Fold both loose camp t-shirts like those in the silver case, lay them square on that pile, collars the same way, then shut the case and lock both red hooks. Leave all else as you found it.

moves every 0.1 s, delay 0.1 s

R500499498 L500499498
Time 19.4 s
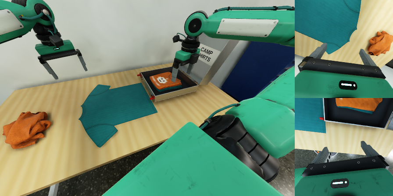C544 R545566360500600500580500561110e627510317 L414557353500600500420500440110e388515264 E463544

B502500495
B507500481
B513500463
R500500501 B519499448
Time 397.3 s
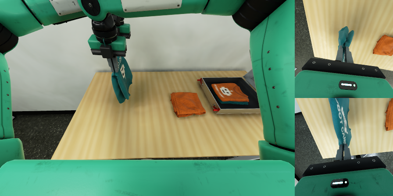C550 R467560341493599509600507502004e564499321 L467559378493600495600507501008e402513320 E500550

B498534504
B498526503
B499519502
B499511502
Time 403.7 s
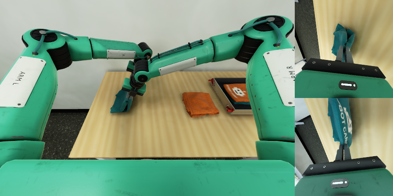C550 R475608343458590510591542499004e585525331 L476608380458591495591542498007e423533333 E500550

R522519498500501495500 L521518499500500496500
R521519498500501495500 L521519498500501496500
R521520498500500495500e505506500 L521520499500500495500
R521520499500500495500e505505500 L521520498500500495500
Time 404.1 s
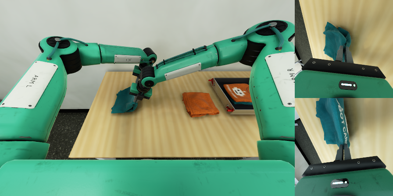C550 R484616343464593510593536498004e589527330 L485616380463593495593537498007e429539335 E500550

R521521499500500495500e505506500 L519520498500500495500
R519521499500500495500e504507501 L519520498501500495500e513513502
R518520498500500495500e503508501 L519521499501500495500
R518520498500500495500e503508501 L517520499500500496500
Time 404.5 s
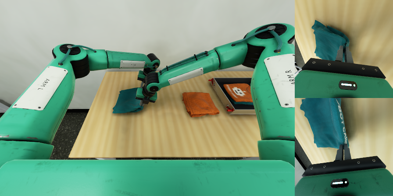C550 R493625343470595509595530498004e591529330 L494625379470595495595530498007e434545336 E500550

R515518498500500496500e502508501 L514518498500500496500
R512515499500500496500e500507502 L512515499500500496500
R509511499500500497500e501505501 L509510499
R506508499500500498500 L506507498500500498500
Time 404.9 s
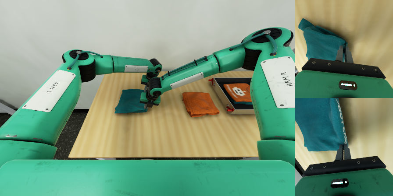C550 R499633342476597509597524498004e592532331 L500633380475597495597524498007e437550336 E500550

R503504499 L503504499
R501500499 L501500500501500499500
L500499499
hold
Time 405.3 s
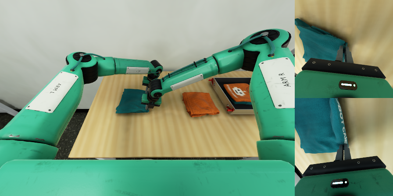C550 R501635342478597509597523498004e592532331 L502635380477597495597523498007e439552336 E500550

hold
hold
R499499499 L499499499
R498499499 L498499499
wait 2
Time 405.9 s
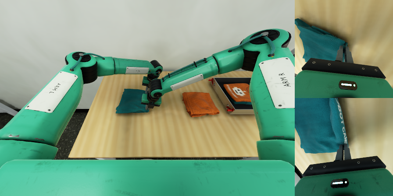C550 R501635342478597509597523498004e592532331 L502635380477597495597523498007e438552336 E500550

hold
R500499499500500500520 L500499499500500500517
hold
hold
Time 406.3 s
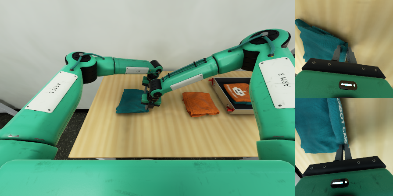C550 R501635342478597509597523498016e592532331 L502635380477597495597523498024e438552337 E500550

hold
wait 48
R501494499 L501494499
R503489499500500500503 L503488499
R504482498500500500503 L505482499
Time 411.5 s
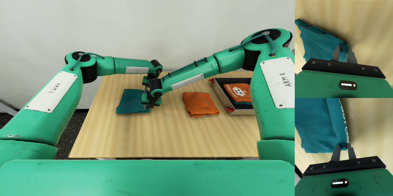C550 R501633342478597509597523498024e593532330 L502634380477597495597523498024e438551336 E500550

R503478498 L503478498499500499503
R496475499500500498500e497483497 L496475499499500498500
R487474499500500496500 L487474500500500496500
R475475499500500493500 L477475499500500493500
